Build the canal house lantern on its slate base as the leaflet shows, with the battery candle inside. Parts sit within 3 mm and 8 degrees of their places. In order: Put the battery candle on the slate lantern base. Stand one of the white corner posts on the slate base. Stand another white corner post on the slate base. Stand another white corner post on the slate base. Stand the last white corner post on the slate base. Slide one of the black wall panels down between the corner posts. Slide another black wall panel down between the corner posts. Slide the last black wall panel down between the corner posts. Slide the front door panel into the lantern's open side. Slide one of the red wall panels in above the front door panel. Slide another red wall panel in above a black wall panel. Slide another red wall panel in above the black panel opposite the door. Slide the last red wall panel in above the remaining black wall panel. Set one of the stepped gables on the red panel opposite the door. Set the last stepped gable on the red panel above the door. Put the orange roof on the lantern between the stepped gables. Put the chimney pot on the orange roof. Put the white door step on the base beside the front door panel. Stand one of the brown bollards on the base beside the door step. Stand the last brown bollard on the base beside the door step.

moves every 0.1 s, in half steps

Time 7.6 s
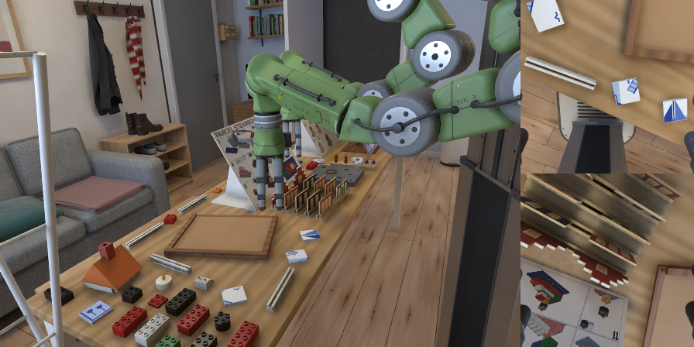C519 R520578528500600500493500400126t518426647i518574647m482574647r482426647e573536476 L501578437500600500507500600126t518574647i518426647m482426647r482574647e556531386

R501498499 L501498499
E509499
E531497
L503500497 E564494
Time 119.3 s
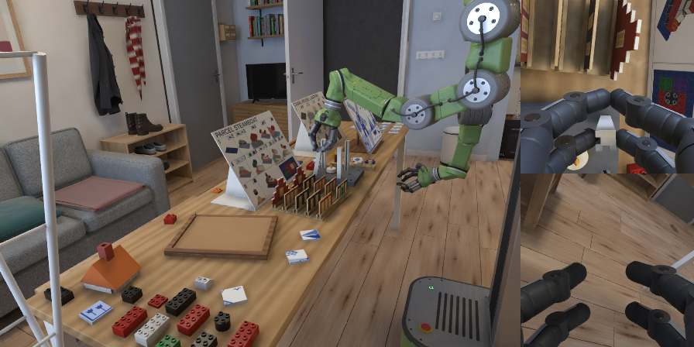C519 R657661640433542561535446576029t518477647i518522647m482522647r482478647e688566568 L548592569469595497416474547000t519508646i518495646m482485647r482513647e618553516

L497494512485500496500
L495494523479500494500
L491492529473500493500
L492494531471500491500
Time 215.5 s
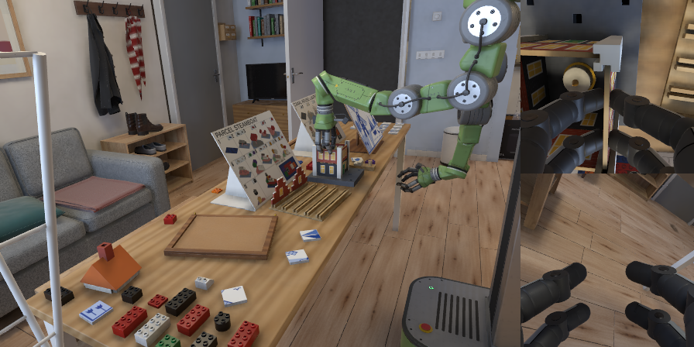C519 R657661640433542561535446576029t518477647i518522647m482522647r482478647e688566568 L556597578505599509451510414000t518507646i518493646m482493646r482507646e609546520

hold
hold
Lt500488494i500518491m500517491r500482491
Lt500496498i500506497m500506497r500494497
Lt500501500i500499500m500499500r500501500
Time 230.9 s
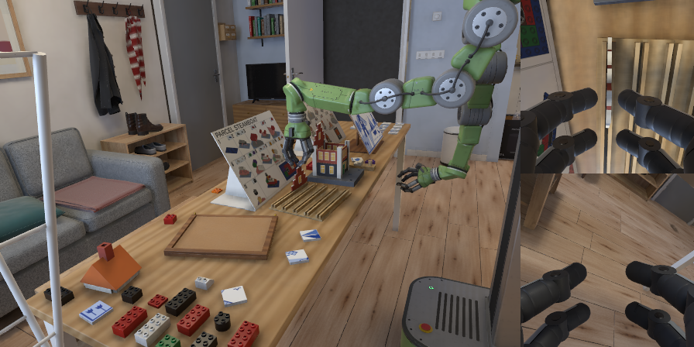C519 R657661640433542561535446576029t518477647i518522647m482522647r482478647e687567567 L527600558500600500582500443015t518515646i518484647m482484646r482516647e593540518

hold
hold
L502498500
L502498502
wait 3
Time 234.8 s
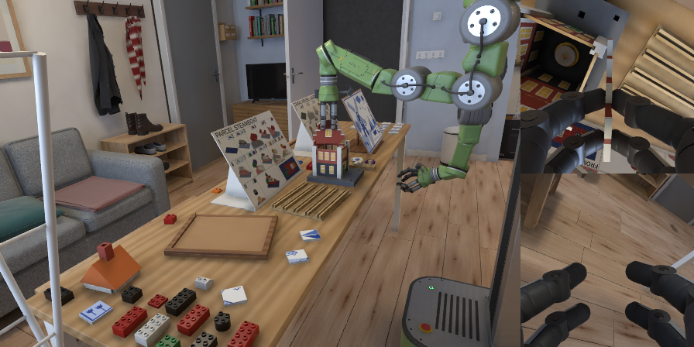C519 R657661640433542561535446576029t518477647i518522647m482522647r482478647e688566568 L559572573499600500480500402000t518507645i518493646m482493646r482507646e611532520

L595484586500594498500
L593486588500592498500
L591488590500592498500
L586486599500592498500
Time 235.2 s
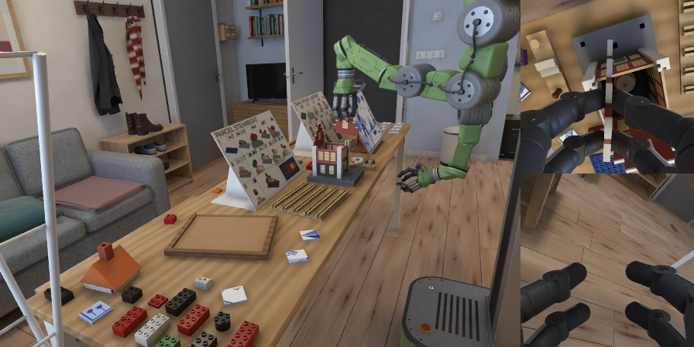C519 R657661640433542561535446576029t518477647i518522647m482522647r482478647e688566568 L579569592499600500421499438000t518507645i518493646m482493646r482507646e617531530

L579484606500588500500
L560482602502574500500
L541480590502558500500
L522482564502536500500
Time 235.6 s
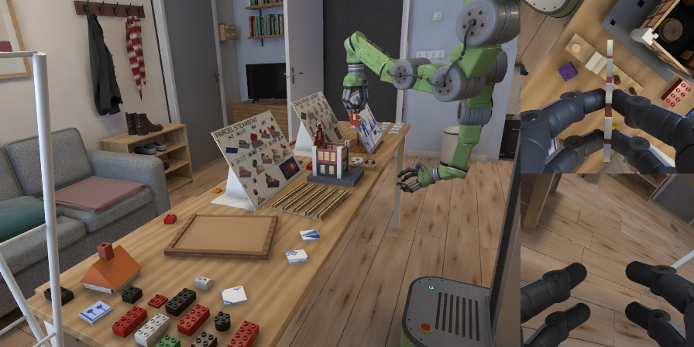C519 R657661641433542561535446576029t518477647i518522647m482522647r482478647e688566568 L592565614499600499401499490000t518507645i518493646m482493646r482507646e620527546

L508488535502518500500
L501494512
hold
hold
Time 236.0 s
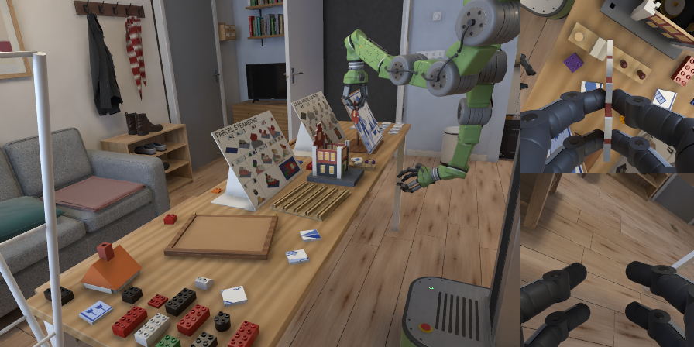C519 R657661640433542561535446576029t518477647i518522647m482522647r482478647e688566568 L593564619500600499400500498000t518507645i518493646m482493646r482507646e619525550

L500498496502500500500
hold
B500501500
B500505497
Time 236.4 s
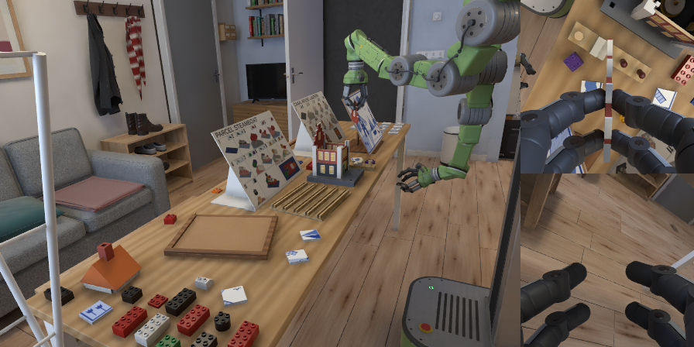C519 R657661640433542561536446576029t518477647i518522647m482522647r482478647e687566568 L593564619500600500400500498000t518507645i518493646m482493646r482507646e619525550

B501513491
B503523484
B504532478
B505541472
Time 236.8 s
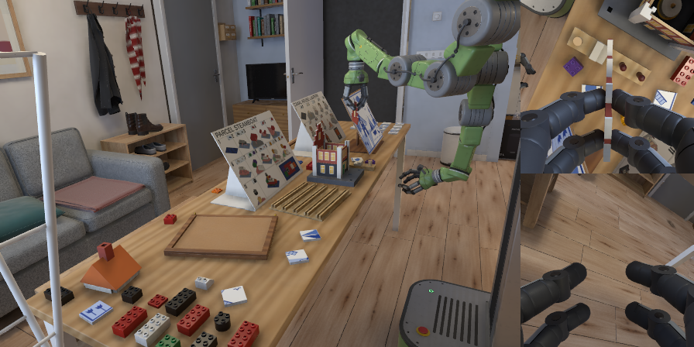C519 R657661634436542564539446575029t518477647i518522647m482522647r482478647e684566560 L593564616500600500400500503000t518507645i518493646m482493646r482507646e615525545

B505548467
B507554463
B508559459
B508564456
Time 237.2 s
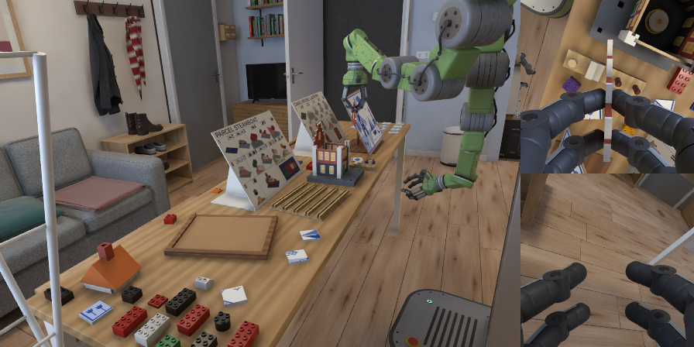C519 R655661618443542571547446570029t518477647i518522647m482522647r482478647e675566542 L589564606500600500401500513000t518507645i518493646m482493646r482507646e604525534

B509567454
B509569453
B510569452
B509568453
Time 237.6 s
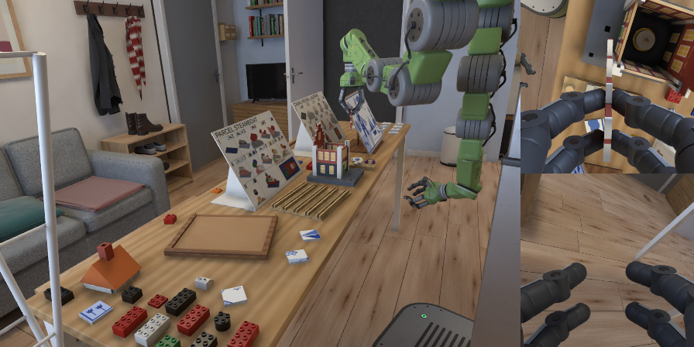C519 R651661597454542578556446562029t518477647i518522647m482522647r482478647e659566519 L584564595500600500404500527000t518507645i518493646m482493646r482507646e589525522

B509565454
B508562457
B508557460
B507552464
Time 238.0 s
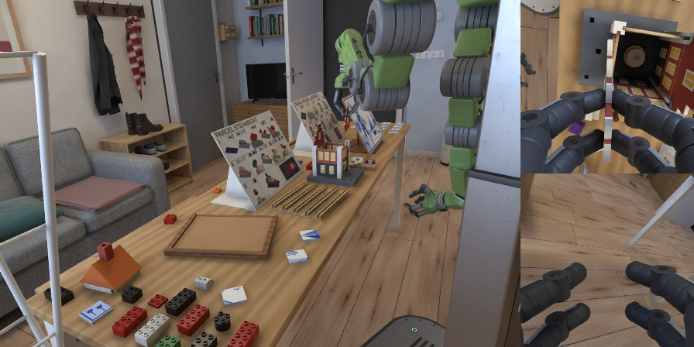C519 R644661579464542583564445555029t518477647i518522647m482522647r482478647e643566501 L577564586500600500408500540000t518507645i518493646m482493646r482507646e573525513

B505544469
B504537475
B503528481
B502519487
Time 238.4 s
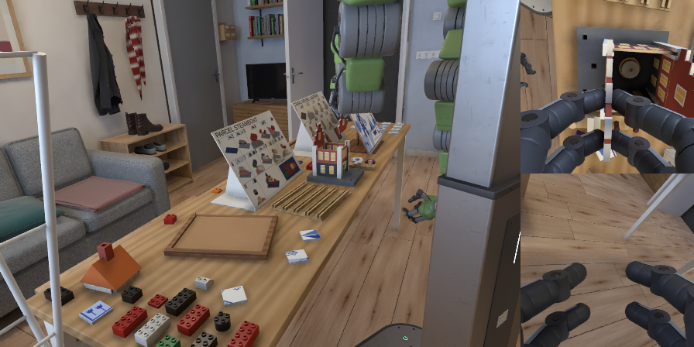C519 R639661569471542586568445549029t518477647i518522647m482522647r482478647e631566491 L572564581500600500412500547000t518507645i518493646m482493646r482507646e563525508

B501509493
hold
hold
hold
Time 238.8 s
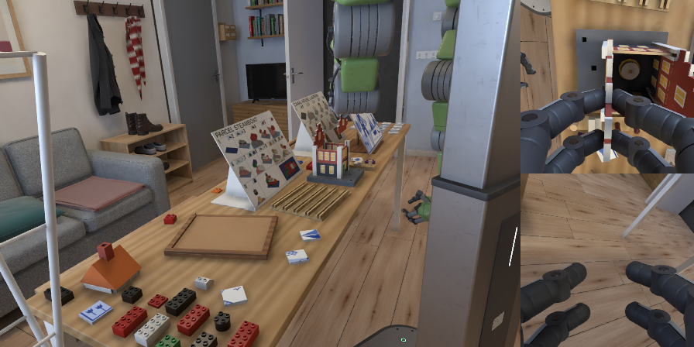C519 R639661568472542586568446548029t518477647i518522647m482522647r482478647e630566490 L573564581500600500412500548000t518507645i518493646m482493646r482507646e561525508

hold
hold
hold
L494506492
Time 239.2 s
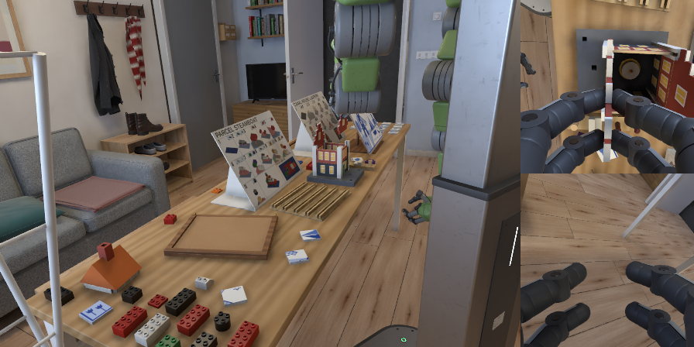C519 R638661568472542586568446549029t518477647i518522647m482522647r482478647e630566490 L572564580500600500412500548000t518507645i518493646m482493646r482507646e561525508

L493518488
L493532488e495520486
L493540490500502500500e495522486
L495536494
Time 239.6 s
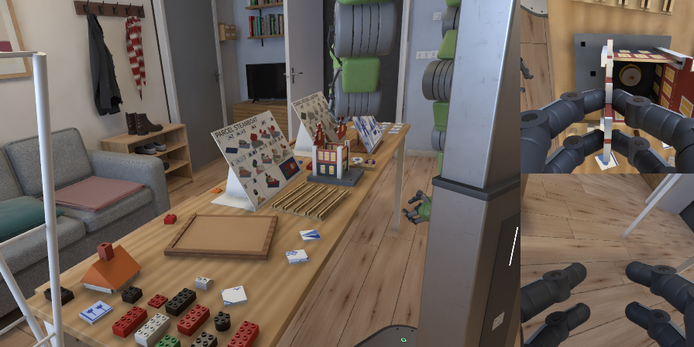C519 R639661568472542586568446549029t518477647i518522647m482522647r482478647e630566490 L571570579500600500413500548000t518507645i518493646m482493646r482507646e560529505

L498526497
L498514497
hold
hold
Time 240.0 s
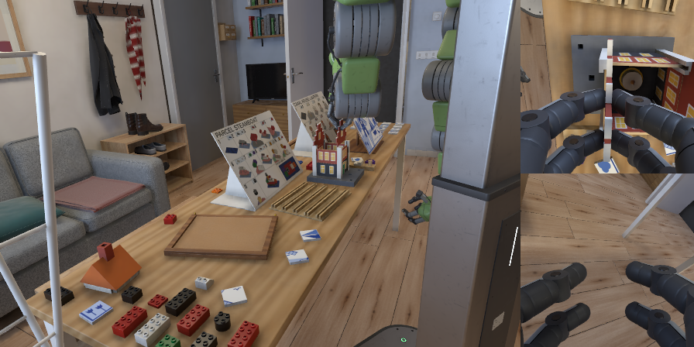C519 R638661568472542586568446549029t518477647i518522647m482522647r482478647e630566490 L571574579500600500413500549000t518507645i518493646m482493646r482507646e560532505

hold
L502498499
L502498503
L505500506502498499500
L506502508
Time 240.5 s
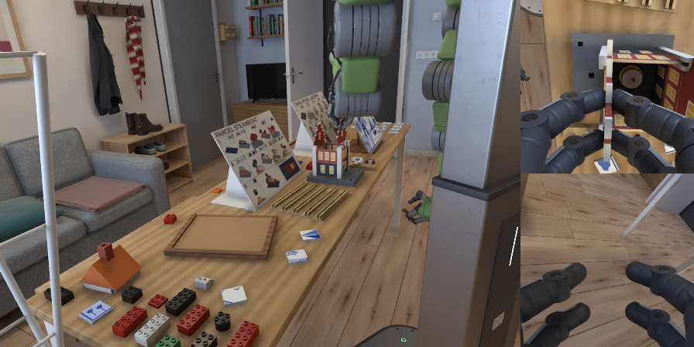C519 R639661568472542586568446549029t518477647i518522647m482522647r482478647e630566490 L571574580500600500412500548000t518507645i518493646m482493646r482507646e560531506

L508500507500498500500
L506500505t500485492i500522488r500477488
L506500505
L505500506502498499500
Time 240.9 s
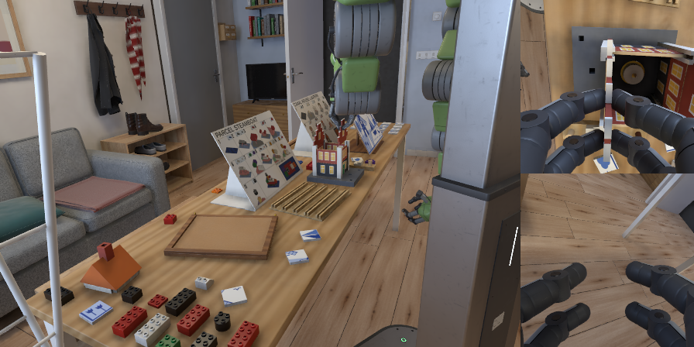C519 R639661568472542586568446549029t518477647i518522647m482522647r482478647e630566490 L573575582500600500412500547000t518507645i518493646m482493646r482507646e561530507

L505500506
L505500506
L505502504
L503502500
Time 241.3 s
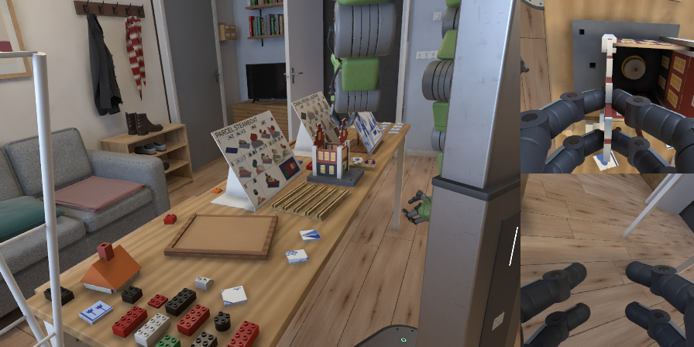C519 R639661568472542586568446549029t518477647i518522647m482522647r482478647e630566490 L574575584501600500412500547000t518507645i518493646m482493646r482507646e562529509

L500504497
L500506497
L499510496
L499510498
